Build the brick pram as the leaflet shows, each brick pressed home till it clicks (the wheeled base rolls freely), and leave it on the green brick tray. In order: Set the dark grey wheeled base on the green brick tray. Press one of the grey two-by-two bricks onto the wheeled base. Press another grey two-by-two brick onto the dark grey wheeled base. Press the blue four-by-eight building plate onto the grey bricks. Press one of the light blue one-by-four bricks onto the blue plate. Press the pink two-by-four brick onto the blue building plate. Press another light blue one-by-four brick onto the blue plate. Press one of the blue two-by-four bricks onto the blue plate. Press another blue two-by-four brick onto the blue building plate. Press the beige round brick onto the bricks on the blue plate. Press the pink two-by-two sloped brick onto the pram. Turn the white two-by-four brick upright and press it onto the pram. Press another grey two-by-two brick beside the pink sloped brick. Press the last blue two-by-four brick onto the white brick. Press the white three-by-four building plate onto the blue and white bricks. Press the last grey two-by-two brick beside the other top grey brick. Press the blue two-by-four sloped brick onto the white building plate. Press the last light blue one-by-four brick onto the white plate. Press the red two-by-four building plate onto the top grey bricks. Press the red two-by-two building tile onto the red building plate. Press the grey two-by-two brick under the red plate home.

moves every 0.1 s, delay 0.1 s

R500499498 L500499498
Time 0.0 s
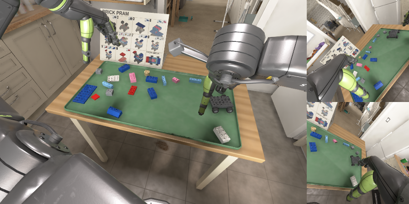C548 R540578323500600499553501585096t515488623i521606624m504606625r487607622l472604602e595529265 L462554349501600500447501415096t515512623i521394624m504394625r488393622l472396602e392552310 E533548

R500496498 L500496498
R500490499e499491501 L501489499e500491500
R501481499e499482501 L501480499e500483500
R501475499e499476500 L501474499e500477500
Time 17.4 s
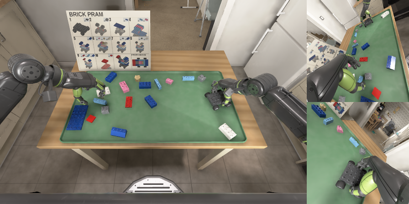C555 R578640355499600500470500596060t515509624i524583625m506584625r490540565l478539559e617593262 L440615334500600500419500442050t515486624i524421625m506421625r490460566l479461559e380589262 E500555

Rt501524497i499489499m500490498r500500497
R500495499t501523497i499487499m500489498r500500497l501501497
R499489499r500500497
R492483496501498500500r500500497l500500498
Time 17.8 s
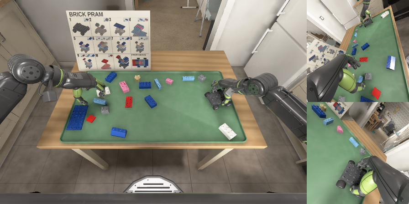C555 R577639354499600500470500596058t515510624i524583625m506584625r490540561l479540555e617593263 L440615334500600500419500442050t515486624i524421625m506421625r490460566l479461559e380589262 E500555

R481481492501494500500r500500497l500500498
R467484487500488500500
R455491483500482499500r500501497l500501498
R449497480500479499500
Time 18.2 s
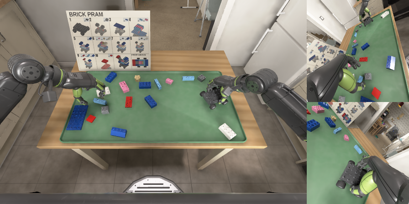C555 R565633350500600501455500589058t515510624i524583625m506583625r490540558l479540553e616593265 L440615334500600500419500442050t515486624i524421625m506421625r490460566l479461559e380589262 E500555

R449499480500477500500
R451499481500475500500r500501499l500501498
R452499481500474501500
R452499481499474501500
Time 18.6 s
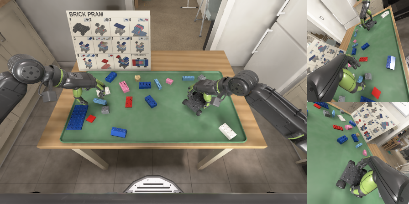C555 R543633341500600501426500567058t515510624i524583625m507583625r490541557l478542551e611596270 L440615334500600500419500442050t515486624i524421625m506421625r490460566l479461559e380589262 E500555

R453499481500474500500t502523497r499501499
R453498482500474500500
R452499481500474500500
R451499480500476500500
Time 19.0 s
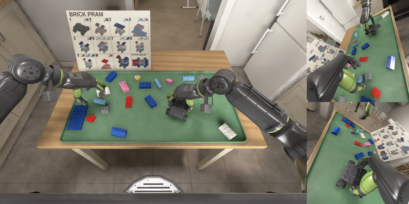C555 R523633333500600501406500533058t515510624i524583625m507583625r490542556l478542551e601600279 L440615334500600500419500442050t515486624i524421625m506421625r490460566l479461559e380589262 E500555

R450499480500477500500
R453501481500480501500
R459507484500484501500
R472512488500489500500
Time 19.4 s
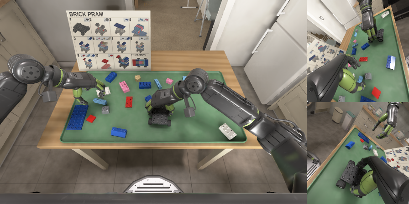C555 R503635326500600501400500504058t515510624i524583625m507583625r490542556l478542551e588603288 L440615334500600500419500442050t515486624i524421625m506421625r490460566l479461559e380589262 E500555

R488514494500495500500
R499512498
R502509499500500501500
R502505499
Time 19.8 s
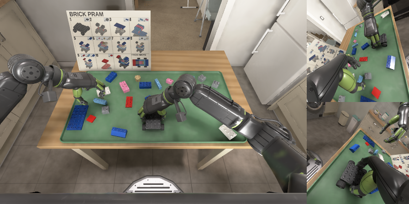C555 R499640324500600501400500499058t515510624i524583625m507583625r490542556l478542551e585605287 L440615334500600500419500442050t515486624i524421625m506421625r490460566l479461559e380589262 E500555

hold
R501500500
hold
hold
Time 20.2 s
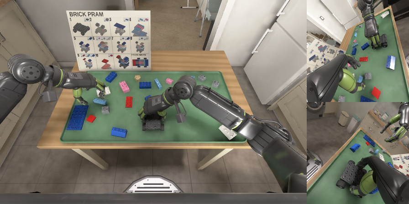C555 R499641325500600501400500499058t515510624i524583625m507583625r490542556l478542551e585605287 L440615334500600500419500442050t515486624i524421625m506421625r490460566l479461559e380589262 E500555

hold
Rt501513499i500493500m500494499
Rt500501500i500499500m500499500
Rt500498500i500502500m500502500
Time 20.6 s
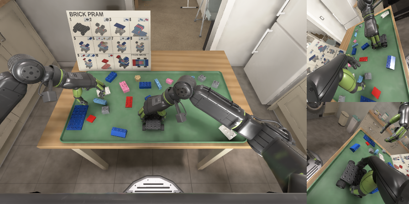C555 R499641325500600501400500499060t515509624i524584625m507584625r490542556l478542551e585605287 L440615334500600500419500442050t515486624i524421625m506421625r490460566l479461559e380589262 E500555

Rt500496500i500504500m500504500
Rt500492500i500509500m500509500r500499502l500499501
Rt500492500r500499504l500498504
Rt500495500i500504500m500504500l501497504
Rt500499500r500499506l501499505
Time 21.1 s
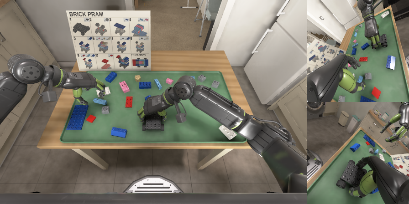C555 R499641324500600501400500499077t515501624i524592625m507593625r490541559l478540553e585605287 L440615334500600500419500442050t515486624i524421625m506421625r490460566l479461559e380589262 E500555

R501496499
R501492499r500500504l500500503
R501487499r500500502l501499502
R501483499r500500502l500500502
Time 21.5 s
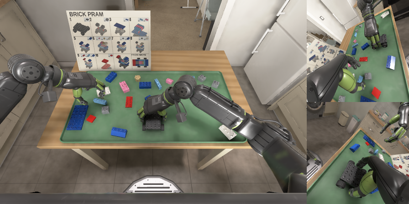C555 R499639324500600501400500499077t515501624i524592625m507593625r490540564l478539558e585604288 L440615334500600500419500442050t515486624i524421625m506421625r490460566l479461559e380589262 E500555

R500484499r500500502
R501491499l500500501
hold
R501499499
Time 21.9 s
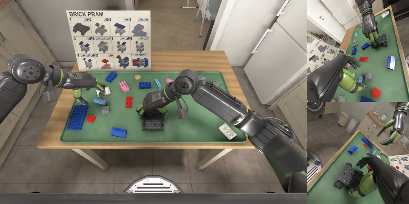C555 R499634324500600501400500499077t515501624i524592625m507592625r490540566l478539559e586603289 L440615334500600500419500442050t515486624i524421625m506421625r490460566l479461559e380589262 E500555

hold
R501496499t500511500i500489500m500489500 L502499502500501500500t500499500i500501500m500501500
R502489500500500501500t500513500i500488500m500488500 L504499507500504500500
R509486503500500507500t500512500i500488500m500488500 L506504511500509500500
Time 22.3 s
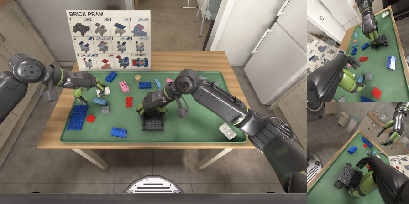C555 R499632325499600501400499499060t515509624i524584625m507584625r490540566l478539560e586602290 L441615335500600500417500444049t515485624i524422626m506421625r490460566l479461559e381589264 E500555

R523489508500499517500t500511500i500488500m500488500 L507514513501516500500
R534495512500499526500t500510500i500488500m500488500 L506525510501522500500
R538499514500500533500t500509500i500488500m500488500 L504532504500524501500
R538502514500500535500t500509500i500487500m500488500 L502531501500520501500
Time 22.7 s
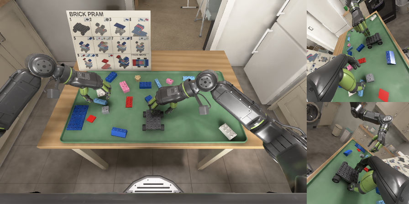C555 R510629329465594500406465498034t515521624i524569626m507570625r490540566l478539560e597605277 L443625339500600500405500470048t515485624i524422626m506421625r490460566l479461559e387593270 E500555

R536504514500500533500t500510500i500494500m500495500 L500523499500512500500
R529506511500500526500t500510500i500494500m500494500 L499514499500505500500
R516509506500500516500t501507498i499495498m499495498r500500499 L499506499
R507509502500500508500t500502500i500498500m500497500r501500500
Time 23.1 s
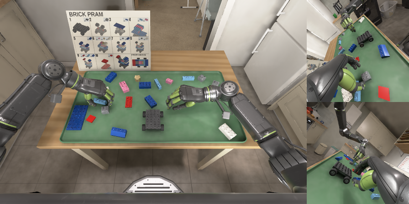C555 R521631335433574500426433498014t515532624i524560625m506561625r490540566l478539560e596611269 L442633340500600500402500481048t515485624i524422626m506421625r490460566l479461559e389596271 E500555

R502505500t501508497i499495498m500496498r500500499 L500499499501500500500
Rt502520493i498490497m500491496r500500497l501501498
Rt500501500i500499500m500499500r499500500l501500500
Rt500505498i500498499m500497499r500500499l500500499
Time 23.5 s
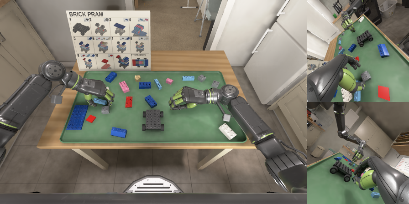C555 R521632335431572500428431498000t516543621i523554624m506554622r490540564l479539558e595612268 L442633340500600501402500481048t515485624i524422626m506421625r490460566l479461559e389596271 E500555

Rt499490504i501506502m500506503r500500502l500500501
Rl500500501
hold
hold
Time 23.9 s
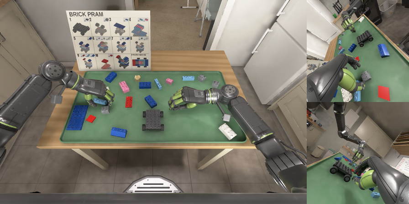C555 R521632335431572500428431498010t515534624i523560625m506560625r490540566l479539560e595612268 L442633340500600501402500481048t515485624i524422626m506421625r490460566l479461559e389596271 E500555

L501506499
L501514500
L500520499
L500521499
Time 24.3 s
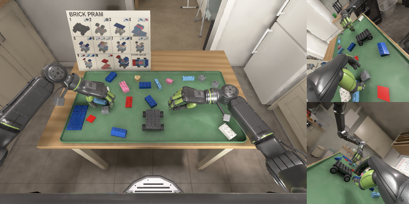C555 R521632335431572500428431498011t515534625i524560625m506560625r490540566l479539560e595612268 L442638340500600501402500481048t515485624i524422626m506421625r490460566l479461559e390597270 E500555

L500517499
L500510499
hold
hold
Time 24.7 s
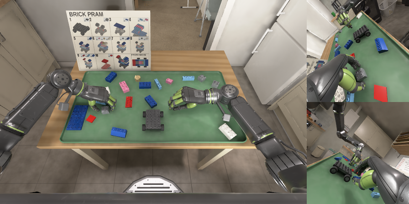C555 R521632335431572500428431498011t515534625i524560625m506560625r490540566l479539560e595612268 L442644340500600501402500481048t515485624i524422626m506421625r490460566l479461559e391599269 E500555

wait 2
L500499500t500495500i500505500m500505500
hold
Li500505500m500505500
Lt500496500i500506500m500505500
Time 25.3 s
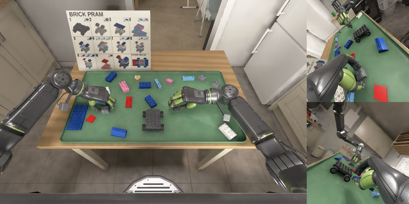C555 R521632335431572500428431498011t515534625i524560625m506560625r490540566l479539560e595612268 L442643340499600501402500481039t515481624i524427626m506426625r490460566l479461559e391599269 E500555

Lt500496500i500505500m501505500
Lt500496500i500506500m501505500
Lt500496500i500506500m500505500
Lt500496500i500506500m500505500
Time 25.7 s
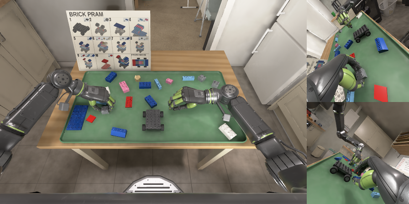C555 R521632335431572500428431498011t515534625i524560625m506560625r490540566l479539560e595612268 L442643340500600501402500481030t515477624i524433626m507432625r490460566l479461559e391599269 E500555

Lt500501500i500501500m500506500
Lt501488497i499506498m500505498r500500499l500500499
Lt502474492i498512496m499510495r500500497l500500498
Lt503464487i498516494m499514493l500500497
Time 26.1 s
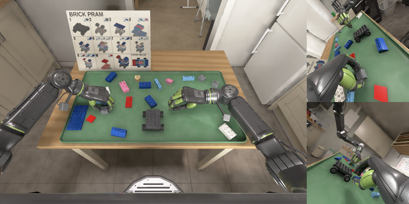C555 R521632335431572500428431498011t515534625i524560625m506560625r490540566l479539560e595612268 L442643340499600501402500481026t515476624i524435625m506435625r490460565l479461558e391599269 E500555

R499500499 L500498499i498516494r500500497
R493505500 L501493499i497518494m499515494r500500497l501499497
R487511500 L501485499500501500500i497517494m499515493r500500497
R483513500 L502472498r500500497l501499498
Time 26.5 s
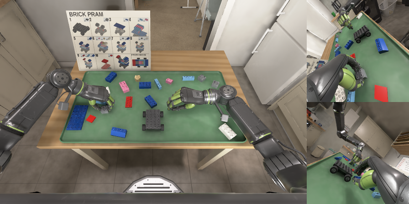C555 R518635335431572500428431498011t515534625i524560625m506560625r490540566l479539560e593613269 L443641340500600501402500482025t515475624i523435625m506435625r490460561l479460555e390598270 E500555

R484513500 L506463496500501500500r500500497l500500498
R489510500 L523469489500502500500
R495507499 L542482482500504500500r500499497l500500498
R499506499 L553492478500505500500
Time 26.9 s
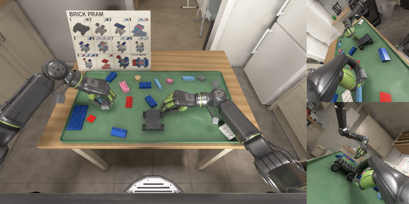C555 R513640335431572500428431498011t515534625i524560625m506560625r490540566l479539560e589615270 L452629336500600501401500485025t515475624i523435625m506435625r490460558l479460553e391597273 E500555

R501505499 L555496477500505500500
R501503499 L555499477500505500500r499499499l500499499
R500502499 L555499477500505500500
L555499477500505499500
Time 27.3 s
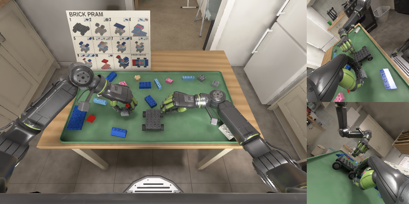C555 R513641336431572500428431498012t515534625i524562626m506560625r490540566l479539560e588615270 L476628327499600501400499493025t515475624i523435625m506435625r490458557l478459551e401602278 E500555

L554499477500504499500r500498499l500499500
Ri500498499 L548502480500503500500
L539504483500502500500
Ri500497499 L523509490
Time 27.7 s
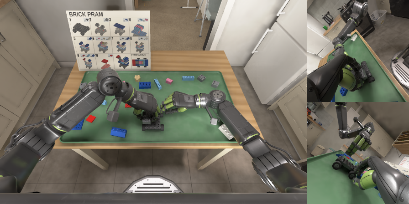C555 R513641336430572500428430498013t515534625i524562626m506560625r490540566l479539560e588615270 L497629318499600500400499498025t515475624i523435625m506435625r490457556l478458551e413607284 E500555

L508511495500501499500
Ri499496499 L500507498
hold
Ri499496499 L499500500
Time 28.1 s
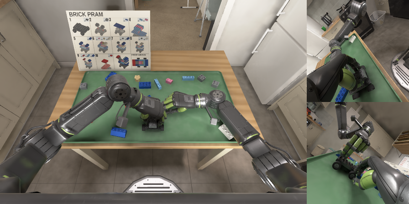C555 R513641336430572500428430498012t515533625i524561625m506560625r490540566l479539560e588616270 L499633317500600500400500499025t515475624i523435625m506435625r490457556l478458551e415608283 E500555

hold
Ri500496499
Ri500495499
hold
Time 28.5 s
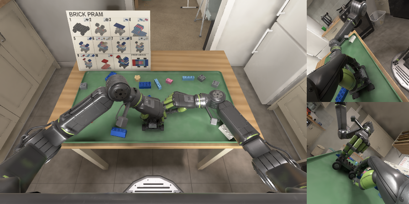C555 R513641336430572500428430498012t515533625i524561625m506560625r490540566l479539560e588616270 L499633318500600500400500499025t515475624i523435625m506435625r490457556l478458551e415608283 E500555

Ri499495499
hold
hold
Ri499495499
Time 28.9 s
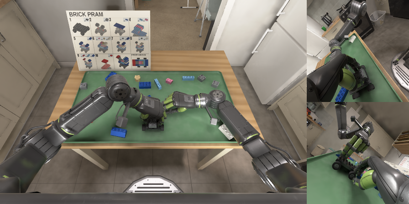C555 R513641336430572500428430498012t515533625i524561626m506560625r490540566l479539560e588616270 L499633318500600500400500499025t515475624i523435625m506435625r490457556l478458551e415608283 E500555

hold
L500500499499499500500
L501501499499498500500
R500502499i499495498 L501502500
L500503500
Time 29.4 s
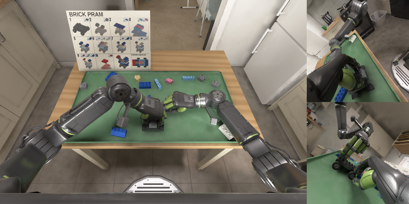C555 R513641336430572500428430498012t515533625i524561626m506560625r490540566l479539560e588616270 L499634318500600499400500497025t515475624i523435625m506435625r490457556l478458551e415609282 E500555

L499502499
L499502499
Ri499494499
hold
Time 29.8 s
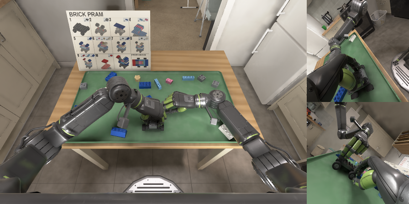C555 R513641336430572500428430498012t515533625i524561625m506560625r490540566l479539560e588616270 L499635318500600500400500497025t515475624i523435625m506435625r490457556l478458551e415609282 E500555

hold
Ri499494498
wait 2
L499500498
hold
L499500498
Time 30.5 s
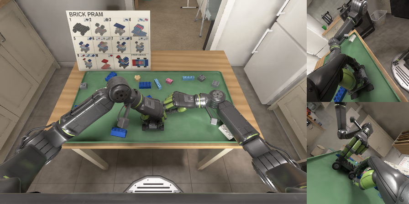C555 R513641336430572500428430498012t515533625i524561626m506560625r490540566l479539560e588616270 L499635318500600500400500497025t515475624i523435625m506435625r490457556l478458551e415609282 E500555

Ri499493498
L499501499
L499503499
L500506499
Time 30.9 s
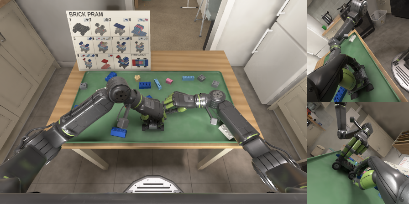C555 R513641336430572500428430498012t515533625i524561626m506560625r490540566l479539560e588616270 L499635318500600500400500497025t515475624i523435625m506435625r490457556l478458551e415609282 E500555

Ri498493497 L499509499
L499508499
hold
L499502498
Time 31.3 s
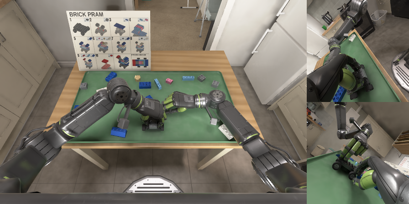C555 R513641336430572500428430498012t515533625i523560625m506560625r490540566l479539560e588616271 L499636318501600500400501497025t515475624i523435625m506435625r490457556l478458551e415610282 E500555

L499498498
Ri499493498 L499498498
L499498498
hold
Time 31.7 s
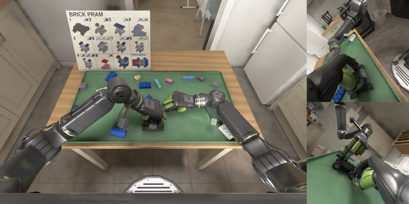C555 R513641335430572500428430498012t515533625i523561625m506560625r490540566l479539560e587616270 L499636318500600499400500497025t514475624i523435625m506434625r490457556l478458551e415609281 E500555

hold
hold
hold
Ri499492498 L500499499
hold
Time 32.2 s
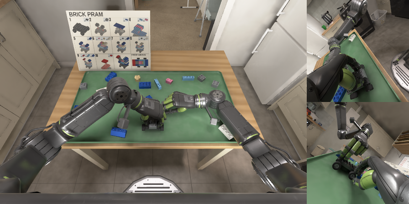C555 R513641335430572500428430498012t515533625i523561625m506560625r490540566l479539560e588616270 L499636318500600499400500497025t514475624i523435625m506434625r490457556l478458551e415609282 E500555

hold
hold
Ri499493498
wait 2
Lt505466487i498518494m499515494
Lt504476492i499513496m500511496
Lt501493499i500504499m500503499
Lt500501500i500499500m500499500
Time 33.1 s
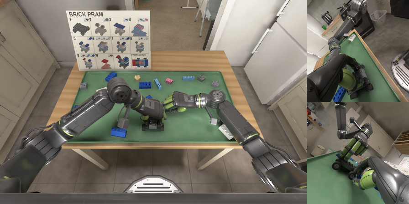C555 R513641336430572500428430498012t515533625i524560625m506560625r490540566l479539560e588616270 L499636318500600499400500497026t515476624i524435625m506434625r490457556l478458551e415609282 E500555

Lt500503500i499497500m500497500
Lt500504500i499494500m500495500
Lt500508500i500489500m500490500r500500503l500500503
Lt500506500i500492500m500492500r500502506l501502505
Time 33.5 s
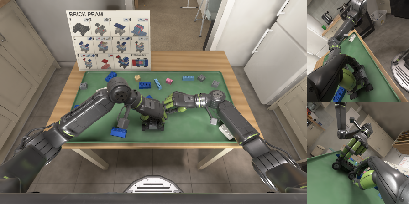C555 R513641336430572500428430498012t515533625i524560625m506560625r490540566l479539560e588616270 L499636318500600499400500497038t514481624i523428626m506428625r490457557l478458552e415609282 E500555

Lt501502500m500496500r500504505l501503504
Lr500502505l501502504
Lr500500503l500500503
L500498500r500499503
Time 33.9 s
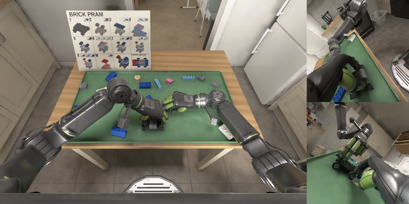C555 R513641336430572500428430498012t515533625i524560625m506560625r490540566l479539560e588616270 L499636318500600499400500497044t515483624i523424625m506424625r490459563l479461557e415609282 E500555

R501499498 L500493499r500500502l500500502
R502496499 L499487498
R507493499 L499483498r500501501
R511490499 L500483499
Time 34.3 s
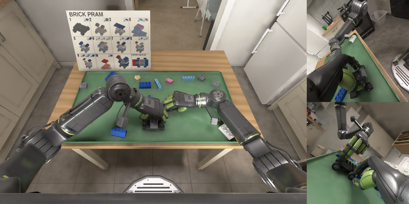C555 R514640335431572500428431499009t515533625i523554624m506560625r490540566l479539560e589615270 L499631317500600499400500497044t515483624i523424625m506424625r490460565l478461559e415608283 E500555

R512488499i501503501 L500489499
R510490500i501506502 L500496499
R505494500
R501497499i500503501
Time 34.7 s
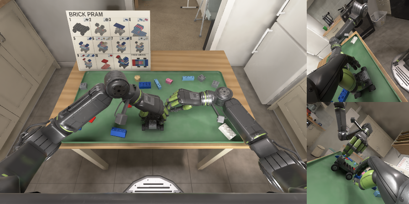C555 R518636336431572500428431498011t515533625i524559625m506560625r490540566l479539560e591614269 L499629317500600499400500497044t515483624i523424625m506424625r490460566l478461559e415607284 E500555

hold
Ri500501500
hold
Rt500499500i500501500m500501500 Lt500499500i500501500m500501500
R500495499t500487500i500513500m500513500 L499495499t500488500i500512500m500512500
R500488499t500482500i500518500m500518500 L499489500
R505483507500500495500 L492487506500500495500t500489500i500513500m500512500
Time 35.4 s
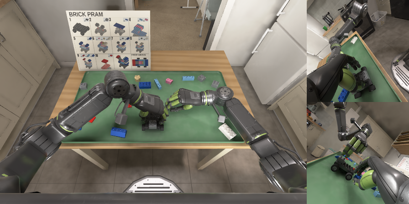C555 R518635335431572500428431498025t515527625i524567626m506567625r490540566l479539560e592613269 L499627317500600499400500497032t515477624i523430626m506430625r490460566l478461559e415607285 E500555

R514482519500500489500 L481489515500500488500t500497500i500506500m500505500
R522486529500502482500 L471493522500501481500t500497500i500504500m500504500
R528492536500504477500 L467498526501501474500t500497500
R530495538499508476500 L465502527501501471500t500496500
